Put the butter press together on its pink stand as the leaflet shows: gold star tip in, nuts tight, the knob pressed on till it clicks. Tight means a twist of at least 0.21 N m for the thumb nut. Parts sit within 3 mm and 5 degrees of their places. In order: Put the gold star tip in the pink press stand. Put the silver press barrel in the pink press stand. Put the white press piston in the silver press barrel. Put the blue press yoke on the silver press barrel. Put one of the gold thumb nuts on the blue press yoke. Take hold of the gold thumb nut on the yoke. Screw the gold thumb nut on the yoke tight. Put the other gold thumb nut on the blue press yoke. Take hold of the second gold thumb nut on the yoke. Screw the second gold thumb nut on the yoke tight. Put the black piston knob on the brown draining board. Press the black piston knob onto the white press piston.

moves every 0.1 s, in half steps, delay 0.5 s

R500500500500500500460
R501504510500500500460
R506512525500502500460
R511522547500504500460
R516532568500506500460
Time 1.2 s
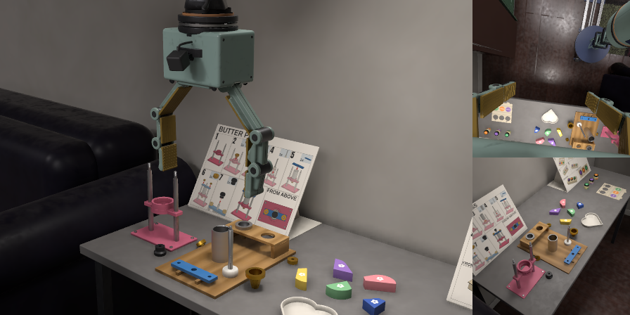C517 R491580477500600500424500566176e396425483

R518540584500508500460
R522546596500508500460
R522548600502510500460
R522546600502510498472
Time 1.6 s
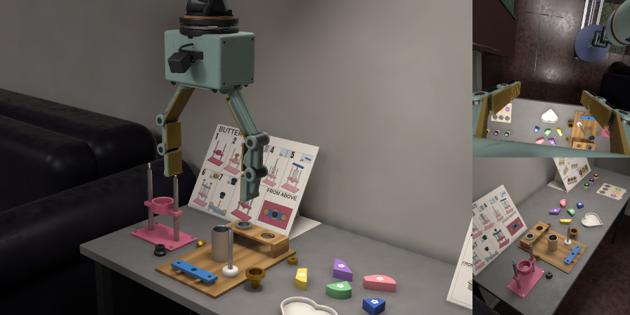C517 R492582481500600500425500567143e398426485

R520546598504508497500
R520548600504508497500
R522548600504508497500
R522548600504508497500
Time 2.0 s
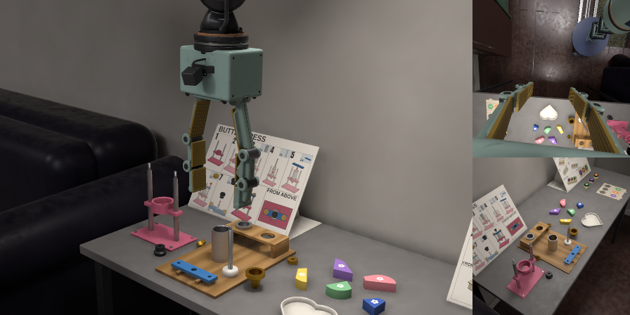C517 R496591500499600499430500571085e407431494

R522546600504508499500
R522548600504510499500
R522548602504510497500
R522548600504508497500
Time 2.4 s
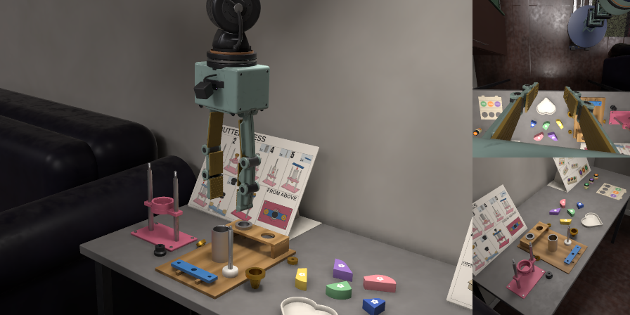C517 R500600518499600498434501575072e413435502

R522546600504508497500
R524548600504510497500
R522548600504510497500
R522548600504508497500
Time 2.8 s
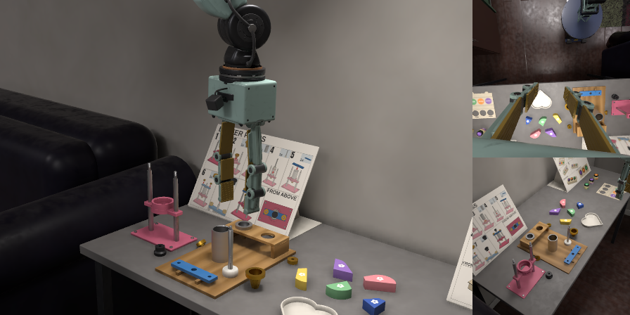C517 R505611541499600498440501580072e424445517

R522554598504508497500
R521560594504508497500
R520572582504510497500
R516584570504510497500
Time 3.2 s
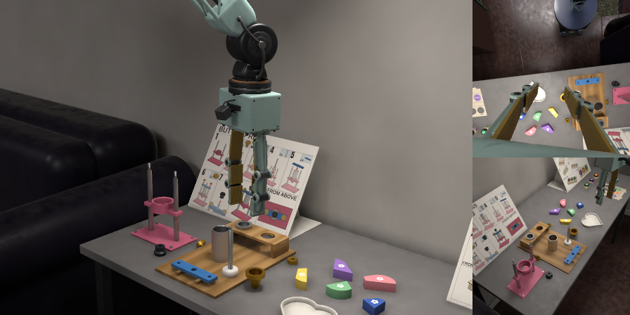C517 R509620562499600498445501584072e431455530

R512596553505508495500
R509604533505508495500
R506604515504508497500
R503598506504508497500
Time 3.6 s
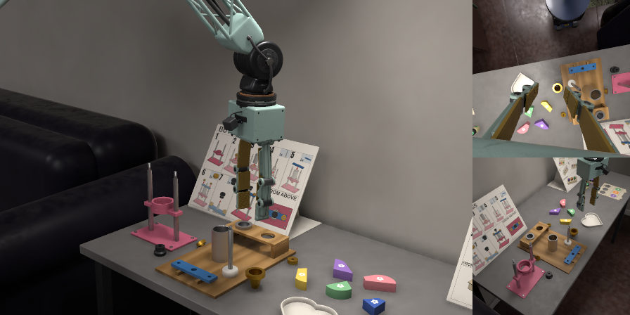C517 R513630579498600498450501587072e436464541

R500578500504506497500
R500556498503504495500
R502530498
R500512498502502498500
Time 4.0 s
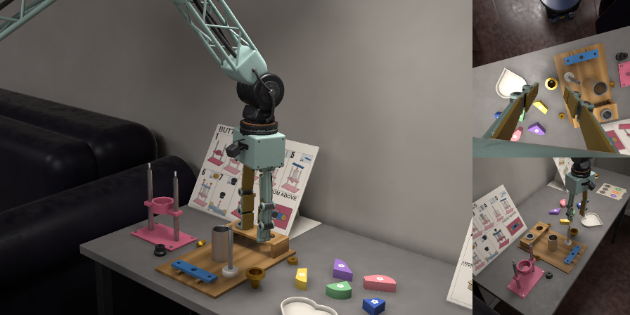C517 R515650589499600498456501590072e444478551

hold
hold
R500502500
R502514500
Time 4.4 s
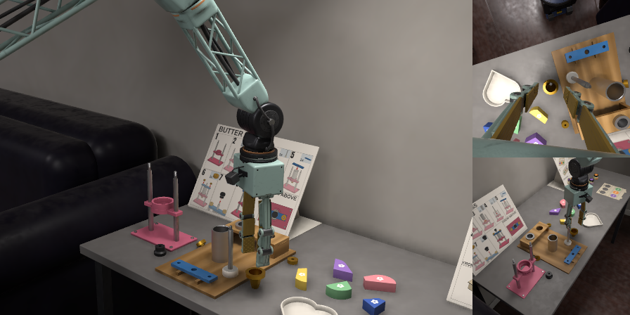C517 R515666589500600500459500591072e450489554

R502526500
R502534500
R502532500
R502526500
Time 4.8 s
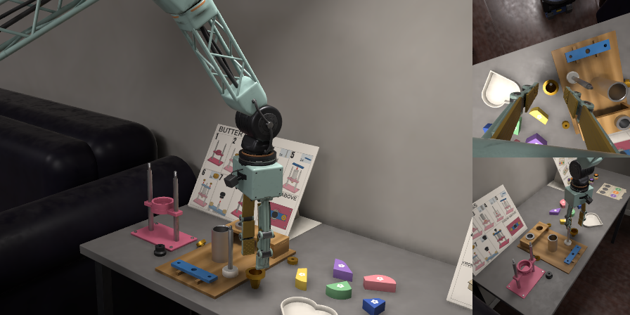C517 R515666589500600500460500592072e450489554

R500520500
R500508500
R500502500
hold
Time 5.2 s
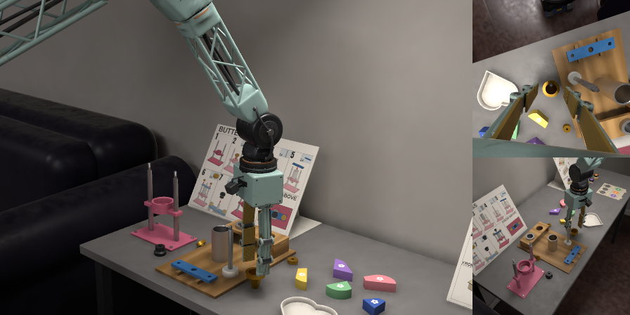C517 R516671589500600500460500592072e452492555

hold
R500500500500500500460
R500500500500500500460
R500500500500500500460
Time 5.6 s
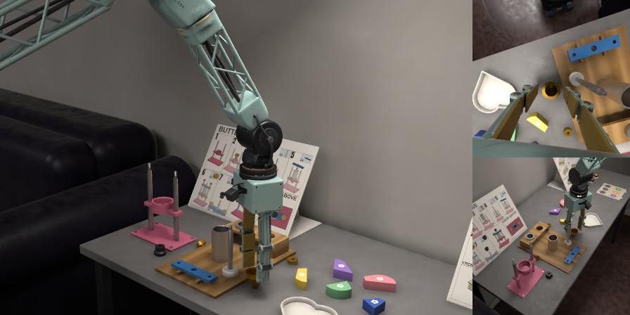C517 R516674589500600500460500592072e454495555

R500500500500500500460
R500500500500500500460
R500500500500500500490
R500492500500500500490
R500478500500500500490
R500458500
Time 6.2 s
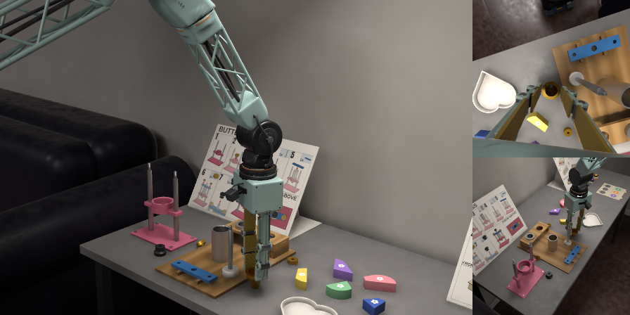C517 R516674589500600500460500592050e454495555

R500436500
R500416500
R500398500
R496392503
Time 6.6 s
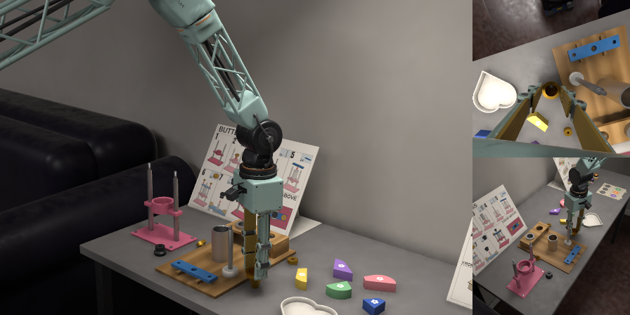C517 R516673589500600500460500592050e453495555

R493390507498504502500
R482394519498506502500
R469402535498508502500
R453418553498508502500
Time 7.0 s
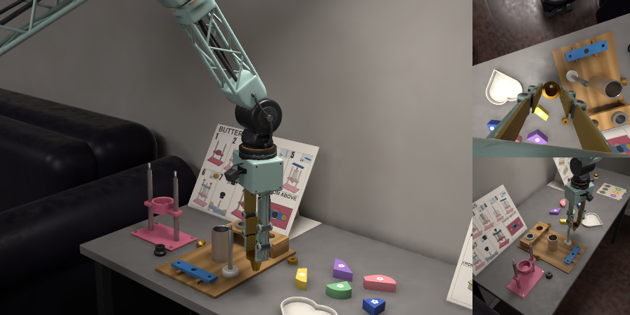C517 R516659589501600501460500592050e449486553

R441436567498508502500
R432454576498508502500
R429468581498508502500
R427476583500508502500
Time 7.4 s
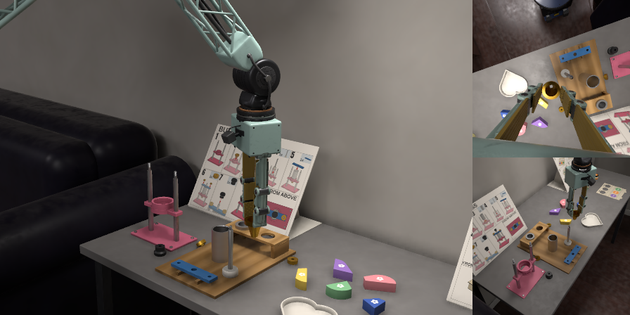C517 R514637591501600501463500593050e440472549

R427478583501508504500
R425476583503508504500
R425478583502508502500
R425480583502508502500
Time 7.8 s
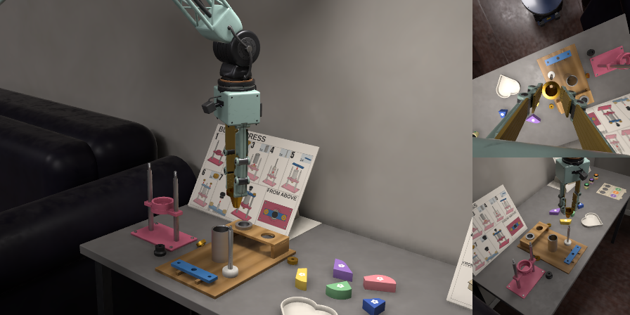C517 R499624607501600499469501595050e425462556

R425478583502508502500
R427478583503508504500
R427476583503508504500
R427480583500506502500
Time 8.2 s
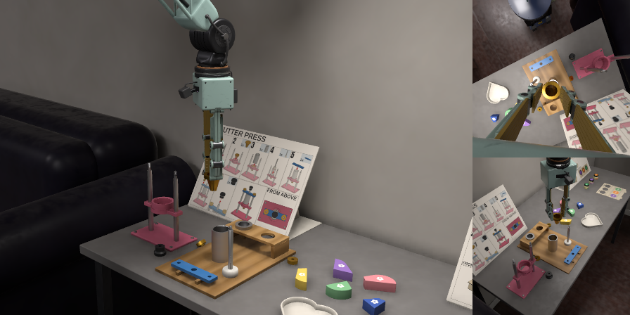C517 R486620622501600499474501597050e418460563

R427486581500506502500
R429504581502508502500
R434530576502508502500
R446564560502508502500
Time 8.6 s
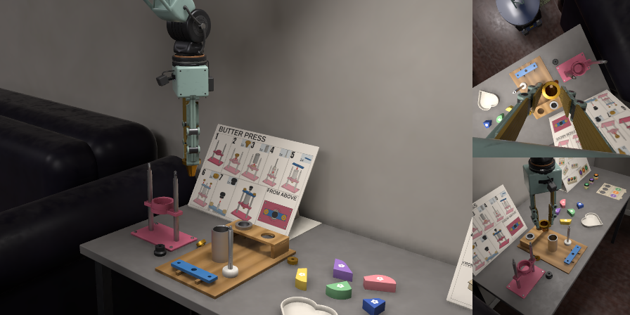C517 R469615641501600499481501598050e405458573

R465592539502508502500
R484602518504508501500
R497598505504508501500
R502580498
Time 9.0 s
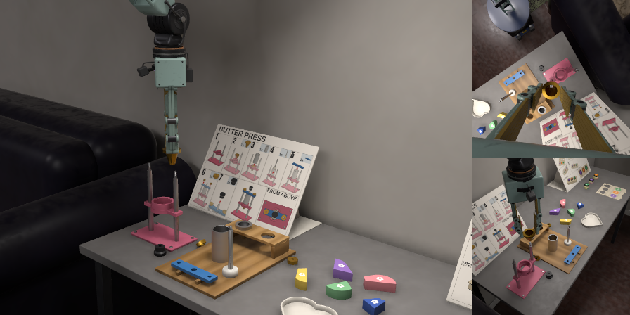C517 R454615658501600499486501599050e397460582

R502558498504504499500
R500536498
hold
R502502500
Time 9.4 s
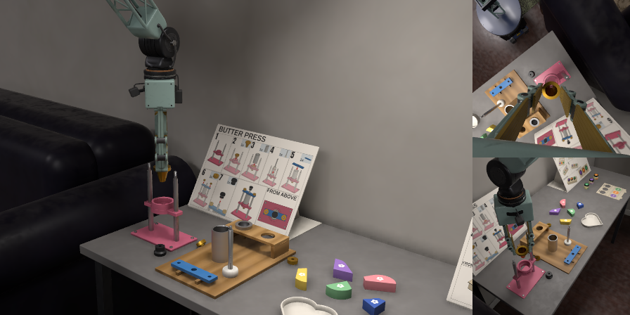C517 R449634663500600498492502600050e400471592

hold
hold
R500518500
R500534500
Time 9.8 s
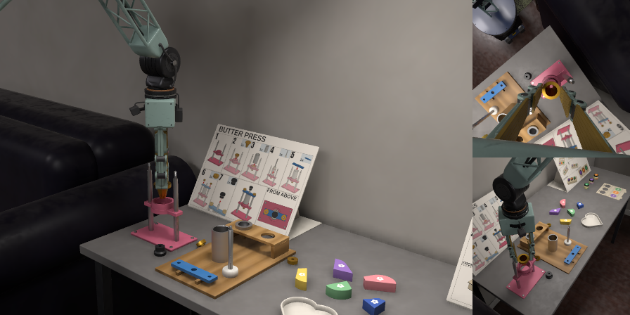C517 R449643663500600500494500600050e402475594

R500544500
R500538500
R500526500
R500520500
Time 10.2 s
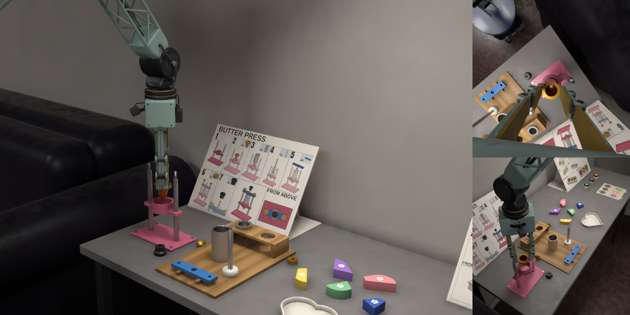C517 R449643663500600500494500600050e402475594

R500514498
R500510500
R500506500
hold
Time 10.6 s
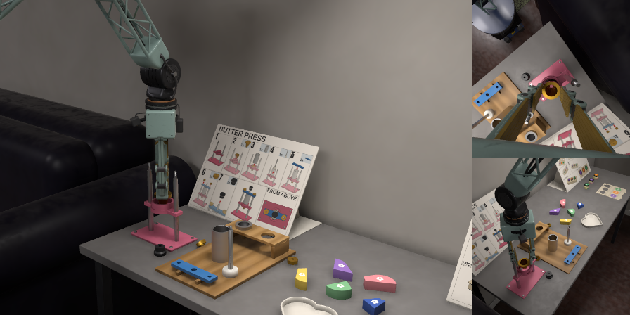C517 R449651663500600500494500600050e404479597

R500500500
hold
R500500500500500500524
hold
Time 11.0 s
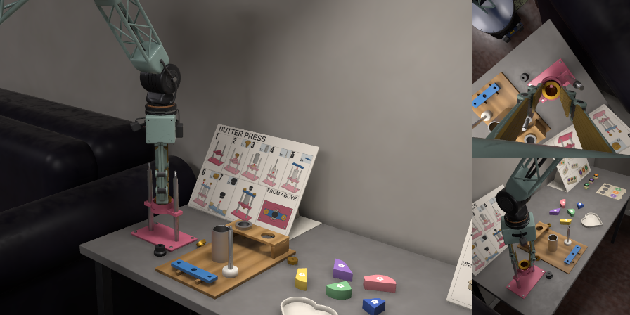C517 R449654663500600500494500600050e405481598

hold
hold
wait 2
R500498500
R500486500
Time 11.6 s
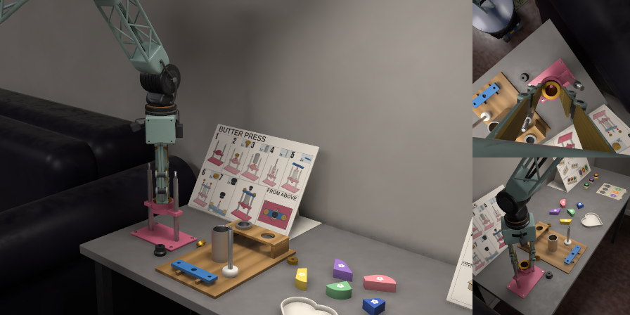C517 R449654663500600500494500600055e405481598

R500470500
R500448500
R500430500
R500410500
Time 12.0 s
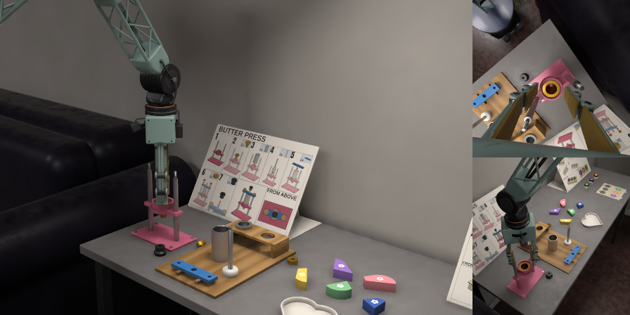C517 R449654663500600500494500600074e405481598

R502396498
R512394488
R527402476
R550434457
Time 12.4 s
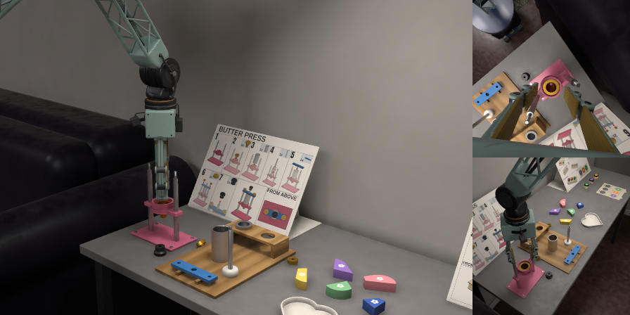C517 R449648663500600500494500600074e403478596

R570470440
R581508430
R583526428498500500500
R579536428
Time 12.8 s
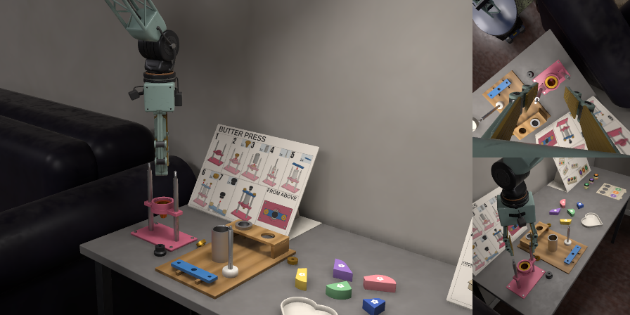C517 R451626661501600501494499600074e398464586

R579540430
R579544430
R575550433
R568560440
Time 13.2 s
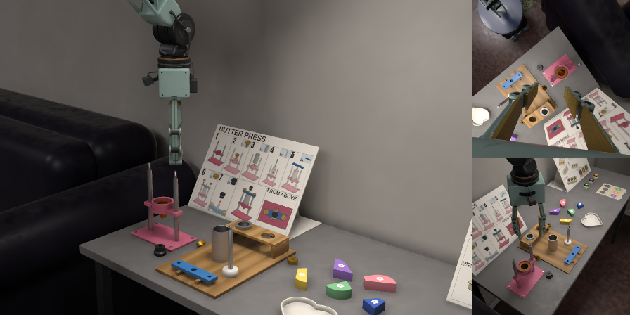C517 R465621649499600501494499600074e407463578

R559572447
R545580461
R529580474
R514564486
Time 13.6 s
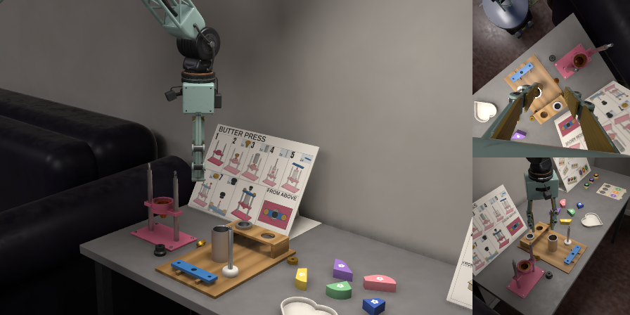C517 R481629635499600500493500600074e419468573

R505548495
R500522500
hold
hold
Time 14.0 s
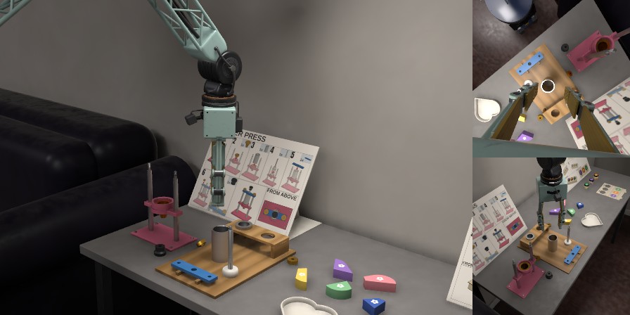C517 R492644625499600500493500600074e429478572

R498498500
hold
hold
R500518500
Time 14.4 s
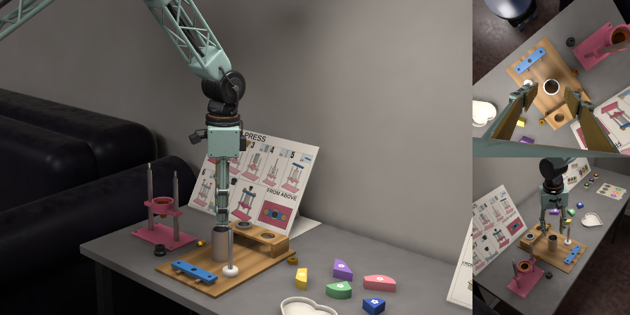C517 R494652624500600500493500600074e432481573

R498538500
R498556500
R500554500
R500546500
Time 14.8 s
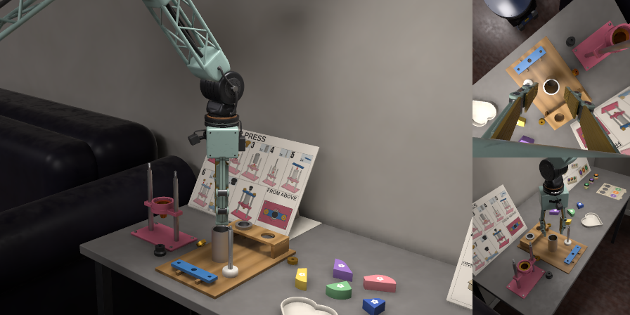C517 R493652624500600500494500600074e431481573

R500532500
hold
R500504500
hold
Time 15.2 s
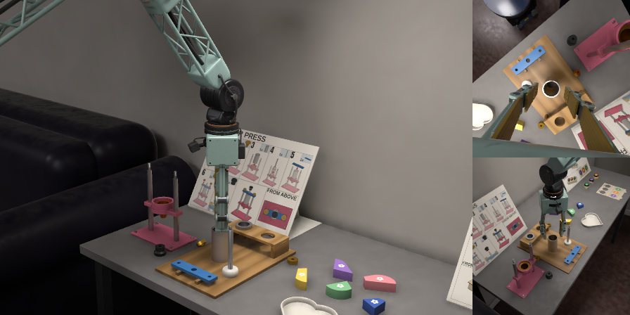C517 R493658624500600500493500600074e433485575

R500500500
R500500500500500500460
R500500500500500500460
R500500500500500500460
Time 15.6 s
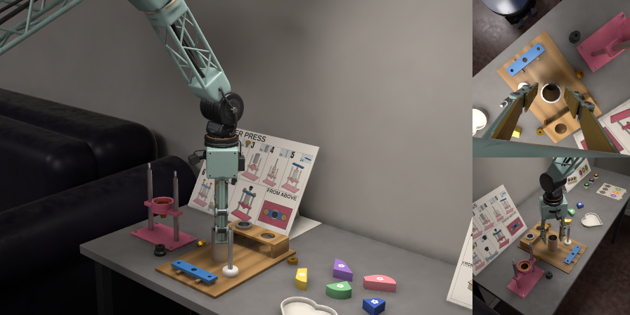C517 R493666624500600500493500600074e435489577

R500500500500500500460
R500500500500500500460
R500500500500500500490
R500498500500500500490
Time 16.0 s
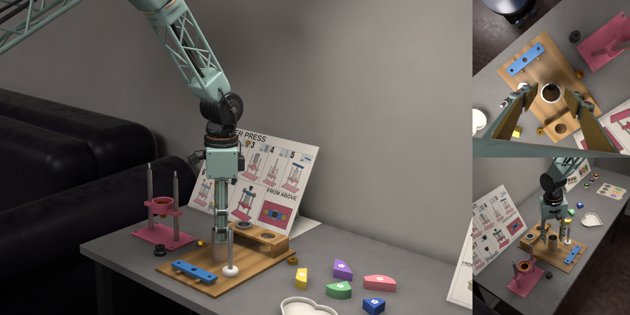C517 R493666624500600500493500600070e435489577

R500486500500500500490
R500470500
R500446500
R500428500
R500406500
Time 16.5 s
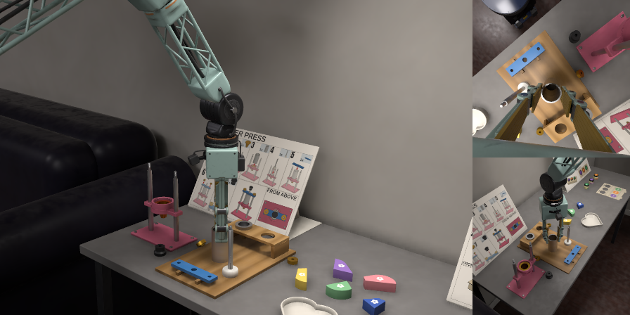C517 R493666624500600500493500600050e435489577

R498394500
R491390507
R482392517
R468400531
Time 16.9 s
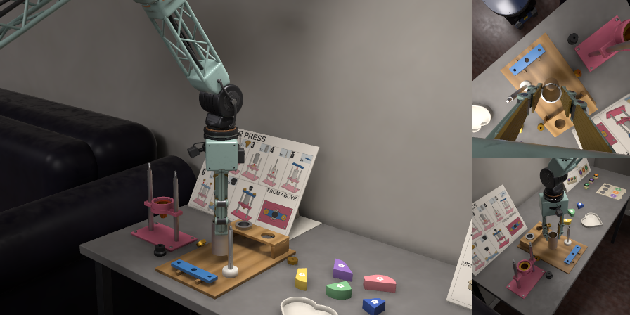C517 R493658624501600500493500600050e434486575

R455408541
R442422551
R436434560
R428446565
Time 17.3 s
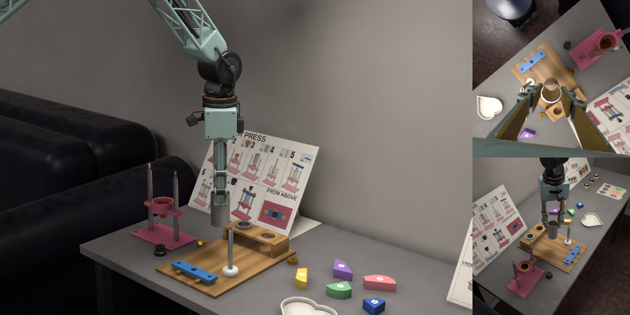C517 R491634625501600501494499600050e424470569

R427450567
R425452567
R425454567
R423464569
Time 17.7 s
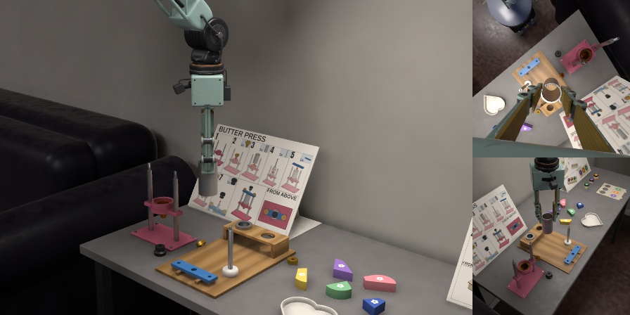C517 R482619633501600500494500600050e415462569

R423480569
R432520562
R446558550
R470594529
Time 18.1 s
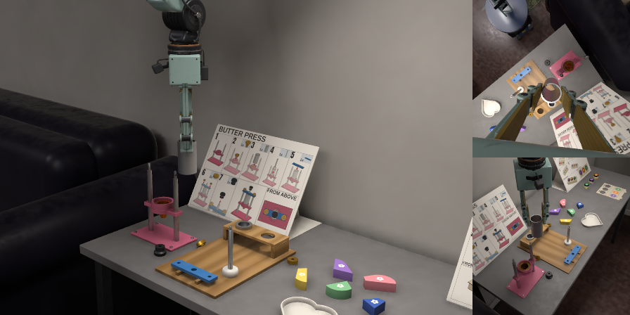C517 R467609647501600499494501600050e404457574

R488604512
R498602500
R500590498
R502566498
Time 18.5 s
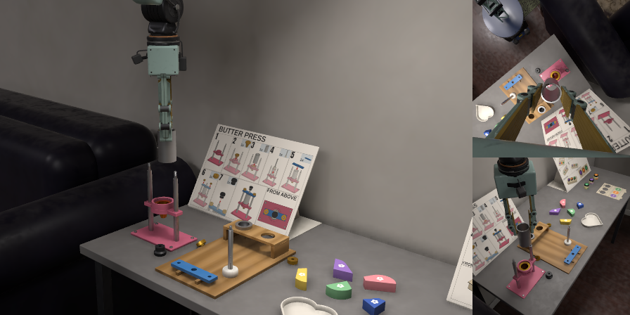C517 R452608660501600499494501600050e395457580

R502546498
R500520500
R500506500
hold
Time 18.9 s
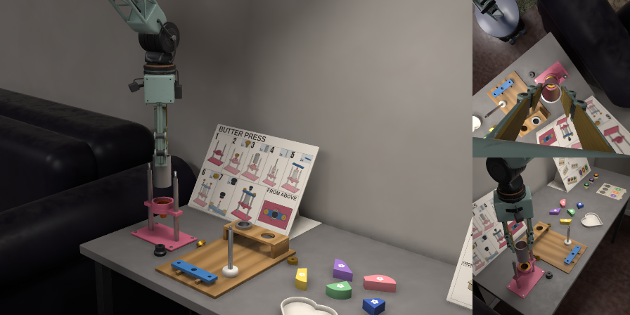C517 R449628663500600499493501600050e397466589

hold
R500508498
R500514498
R500520500
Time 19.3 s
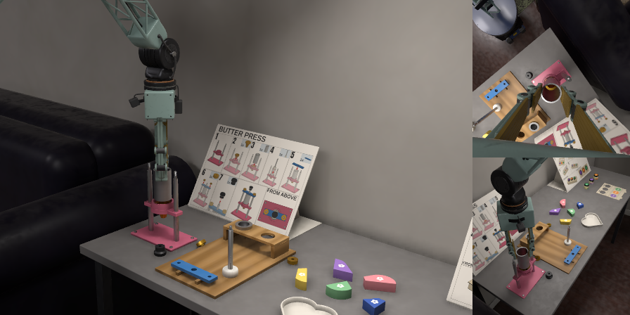C517 R449636663500600500493500600050e400471592

R500516500
hold
R500502500
hold
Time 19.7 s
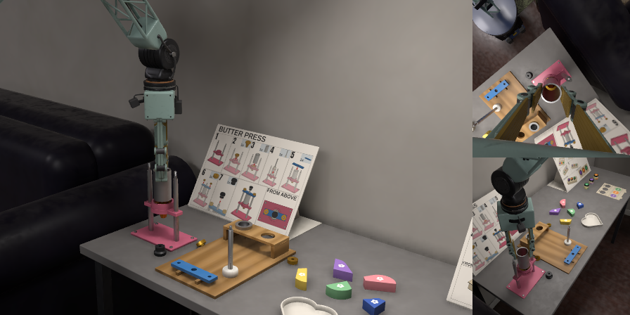C517 R449637663500600500493500600050e400471592

hold
R500500500500500500513
hold
hold
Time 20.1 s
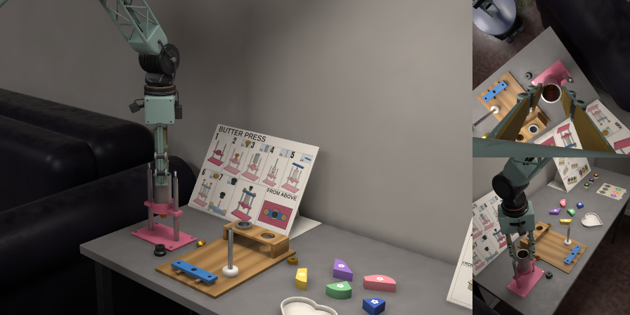C517 R449640663500600500493500600050e401473594

hold
R500492500
R500476500
R502454498
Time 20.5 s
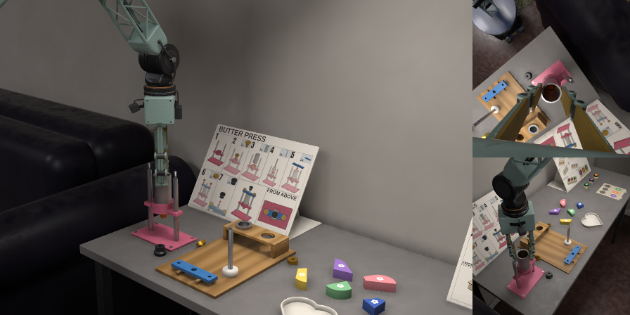C517 R449640663500600500493500600062e401473594

R501432496
R514422482
R533420461
R554444438
